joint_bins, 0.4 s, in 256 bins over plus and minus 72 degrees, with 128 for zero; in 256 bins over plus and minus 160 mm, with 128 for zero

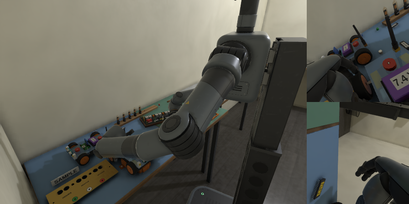R joints 14 28 -56 106 91 -57 -150, 308 134 76, 24 87 -43, -97 25 -2, 74, tips 17 1 124, 28 92 125, 6 92 124, -13 40 67. L joints 7 65 -32 81 -100 26 169, 527 363 44, 1 -9 -100, -99 16 -3, 47, tips 17 -14 124, 27 -84 125, 6 -71 123, -14 -43 56. Torso joints 789. Base. Camera 5 802 632, 46 -78 -42, -87 -50 -4

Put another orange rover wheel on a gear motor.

128 128 128 128 128 128 128 199 128 128 128 128 128 128 128 128 128 128 128 128 125 125 134 130 119 131 133 85 128 130 128 128 127 127 128 127 128 128 128 128 128 128 128 128
